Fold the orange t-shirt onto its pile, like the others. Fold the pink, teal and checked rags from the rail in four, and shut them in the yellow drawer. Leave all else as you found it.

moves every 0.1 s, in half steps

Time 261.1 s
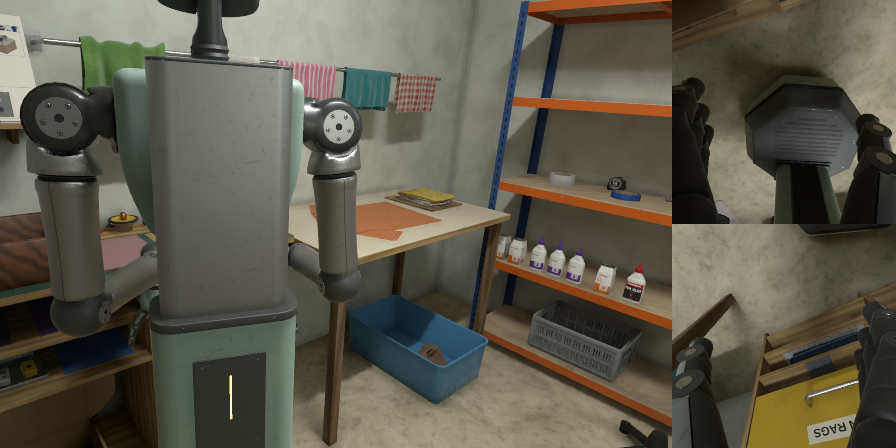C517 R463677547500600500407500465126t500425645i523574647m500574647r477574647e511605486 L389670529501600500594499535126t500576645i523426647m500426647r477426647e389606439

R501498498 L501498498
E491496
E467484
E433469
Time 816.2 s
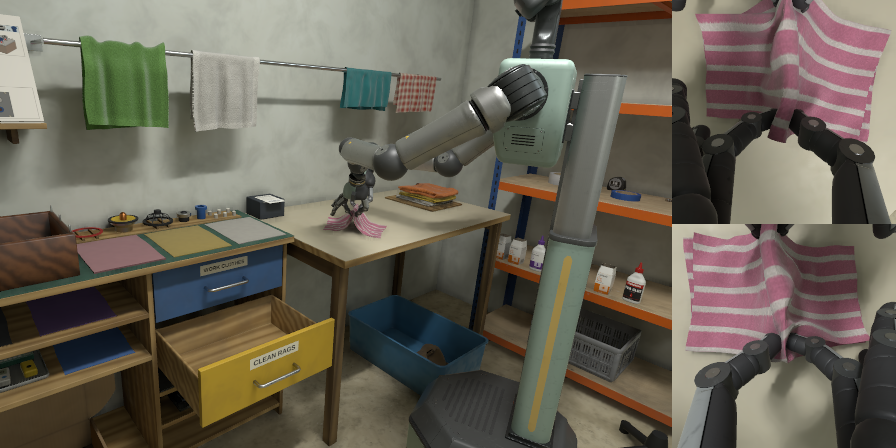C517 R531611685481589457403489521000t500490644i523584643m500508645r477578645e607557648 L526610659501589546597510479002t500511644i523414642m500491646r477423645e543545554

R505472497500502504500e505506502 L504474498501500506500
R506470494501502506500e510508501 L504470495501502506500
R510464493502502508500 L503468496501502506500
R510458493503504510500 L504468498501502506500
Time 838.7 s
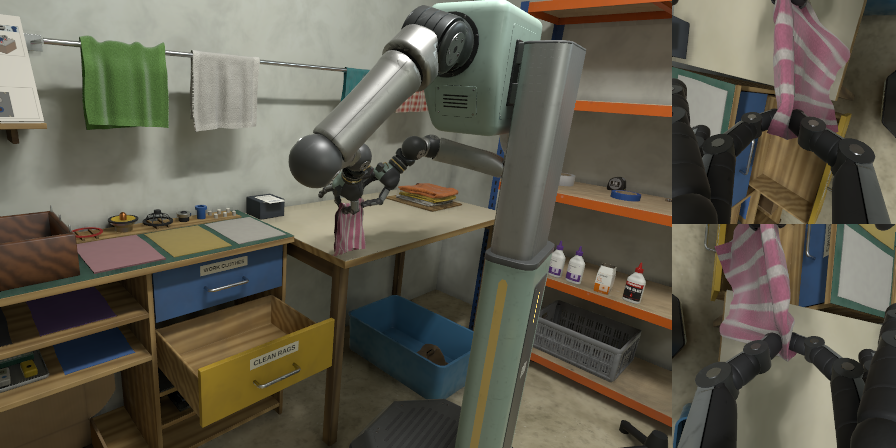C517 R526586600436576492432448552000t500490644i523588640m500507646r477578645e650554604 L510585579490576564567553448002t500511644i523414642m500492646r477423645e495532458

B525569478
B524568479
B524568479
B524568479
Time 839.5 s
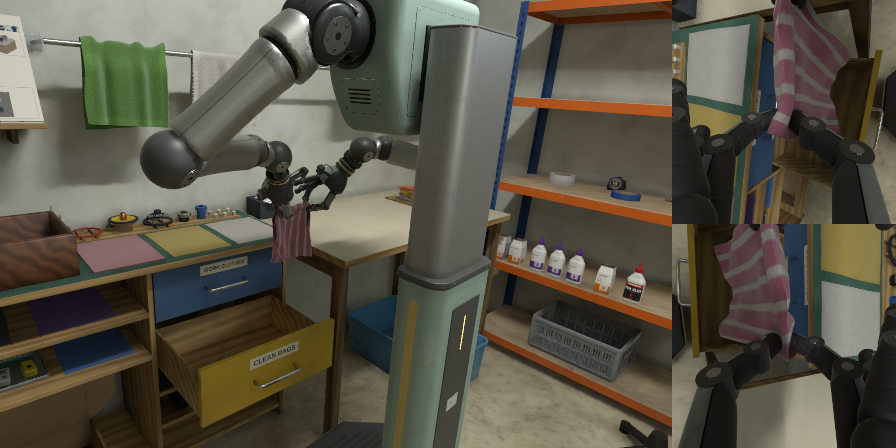C517 R484586577435576500439448560000t500490644i523588640m500508646r477578645e607554565 L465585558498576565560553440002t500511644i523414642m500492645r477423645e435532440

B519553483
B517549484
B515544486
B513539488
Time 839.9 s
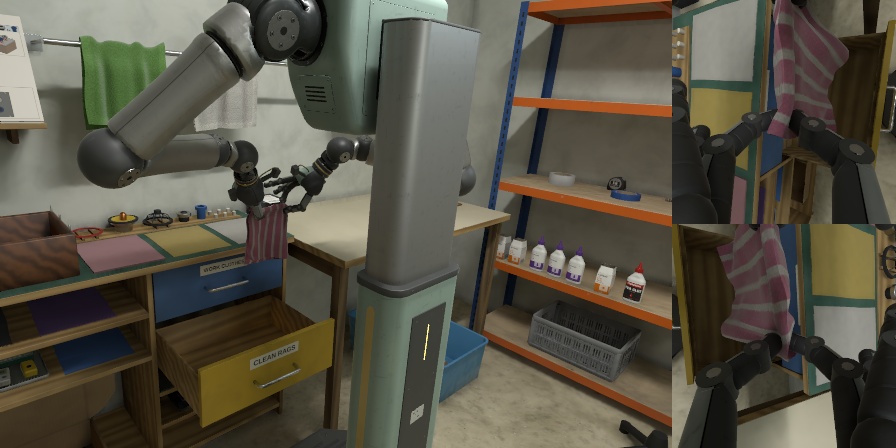C517 R470586571436576503442448562000t500490644i523588640m500508646r477578645e589554552 L450585553501576565558552437002t500511644i523414642m500492645r477423645e412532435

B511533490
B509528492
B507521494
B506515495
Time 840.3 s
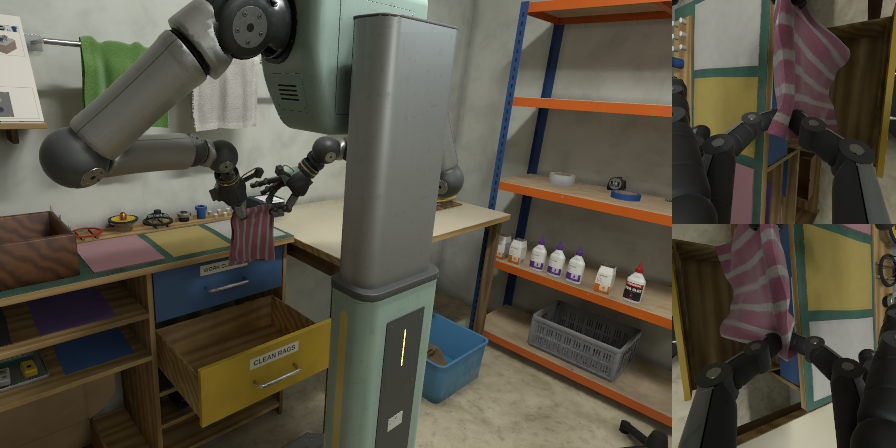C517 R460586567436576505443448564000t500490644i523588640m500508646r477578645e579554545 L440585549503576565556552436002t500511644i523414642m500492645r477423645e399532432

B503509497
hold
hold
hold
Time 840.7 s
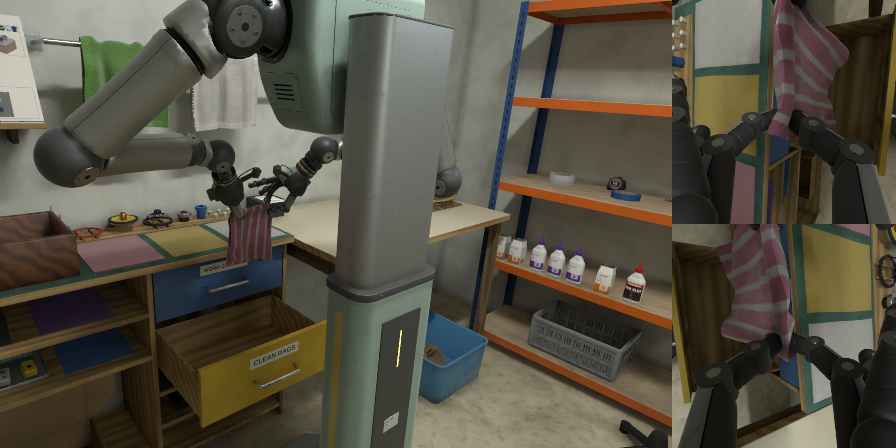C517 R458586566436576505444448564000t500490644i523588640m500508646r477578645e577554544 L438585549503576565556553436002t500511644i523414642m500492645r477423645e396532432

hold
hold
hold
hold
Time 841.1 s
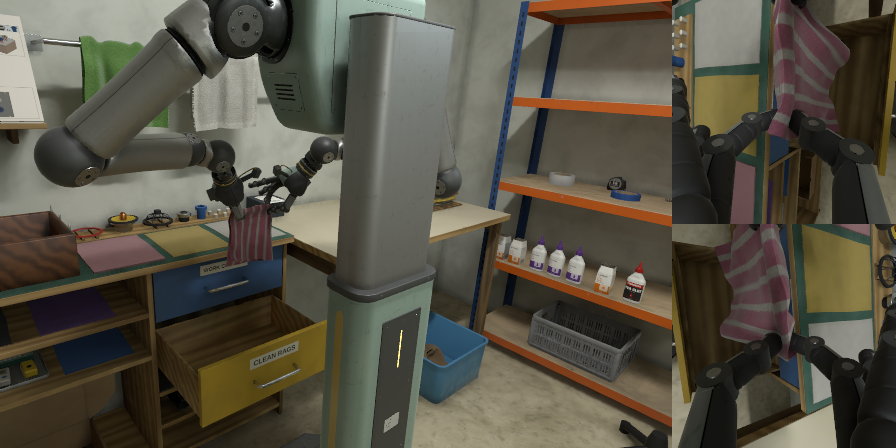C517 R458586566436576505444448564000t500490644i523588640m500508646r477578645e577554544 L438585549503576565556552436002t500511644i523414642m500492645r477423645e396532432

hold
hold
hold
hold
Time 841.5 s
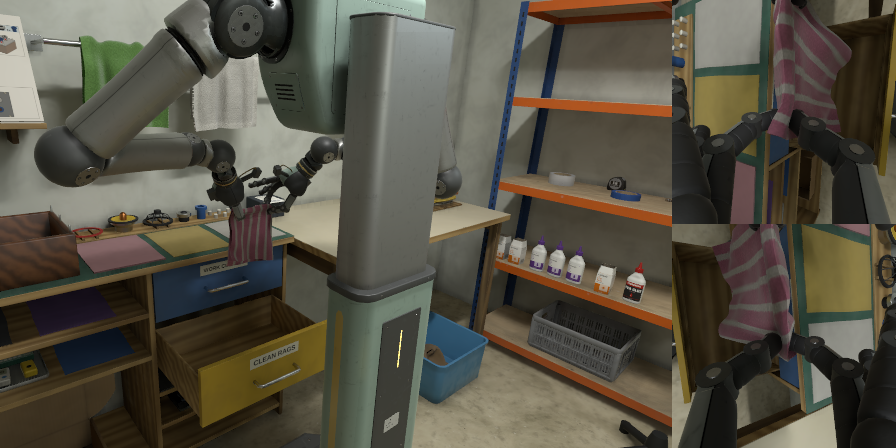C517 R459586566435576505444448564000t500490644i523588640m500508646r477578645e577554544 L438585549503576565556553436002t500511644i523414642m500492645r477423645e396532432

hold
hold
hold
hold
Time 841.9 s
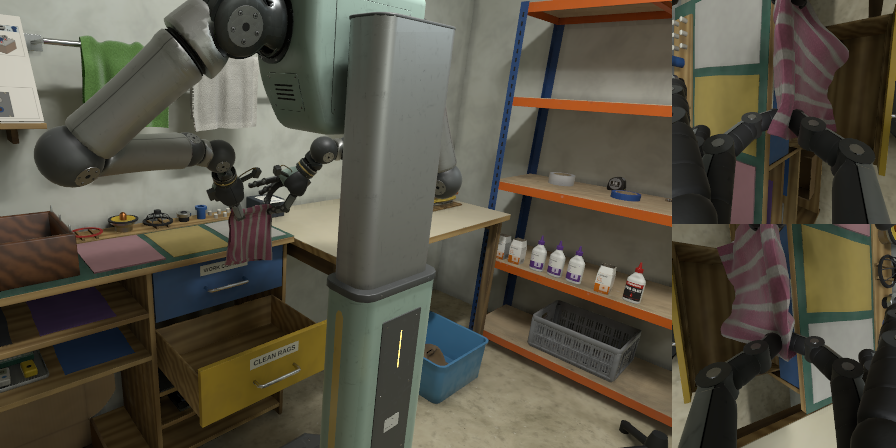C517 R458586566435576505444448564000t500490644i523588640m500508646r477578645e577554544 L438585549503576565556553436002t500511644i523414642m500492645r477423645e396532432

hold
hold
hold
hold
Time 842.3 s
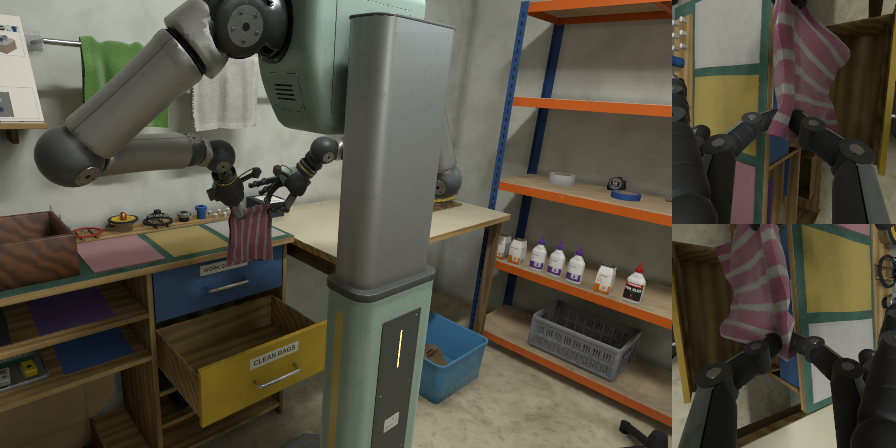C517 R458586566435576505444448564000t500490644i523588640m500508646r477578645e577554544 L438585549503576565556553436002t500511644i523414642m500492645r477423645e396532432

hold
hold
R501502499 L501502499
R501510499e499512501 L501510499e500512500
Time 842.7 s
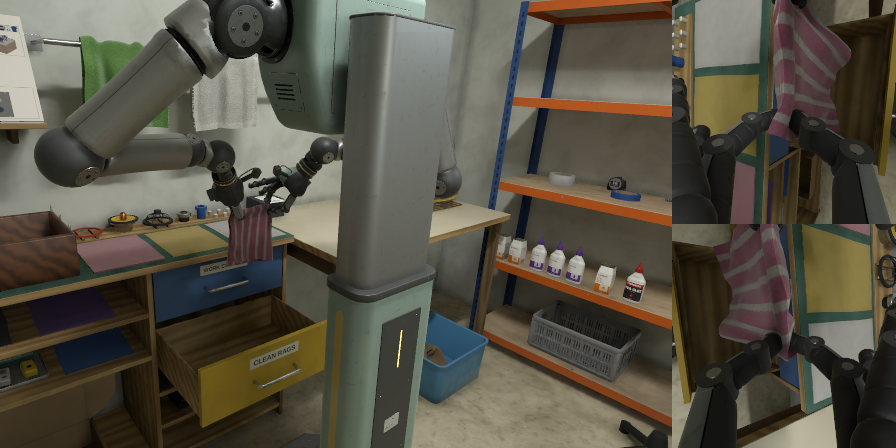C517 R458587566436576505444448564000t500490644i523588640m500508646r477578645e577554544 L438586549503576565556553436002t500511644i523414642m500492645r477423645e396532432

R501522499e499526501 L501522499e499526501
R503534500e499538501 L503534500e499538501
R503544500e501542499 L503544500e500542500
R501552499e502544494 L501552499e504546498
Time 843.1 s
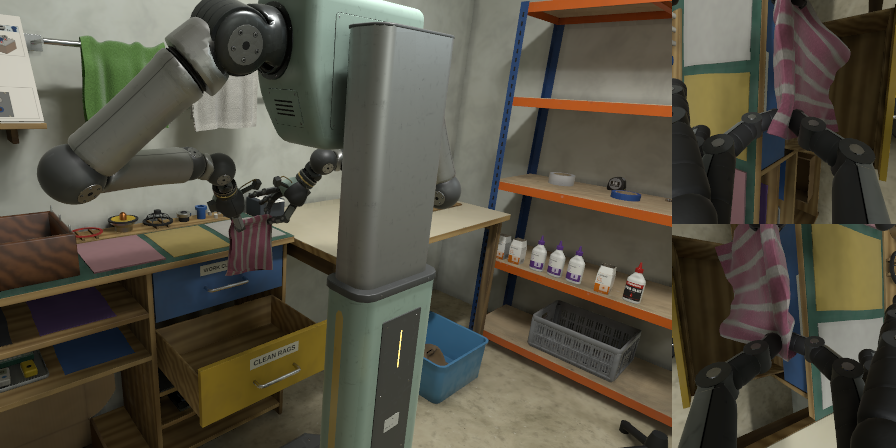C517 R459596566436576505443448564000t500490644i523588640m500508646r477578645e577561543 L438594549503576565556552436002t500511644i523414642m500492645r477423645e396539432

R501550499e501542496 L501550499e503544497
R501542499e501540499 L501542499e501542499
R501540499e500540500 L501540499e500540500
R501536499e499542501 L501536499e499540501
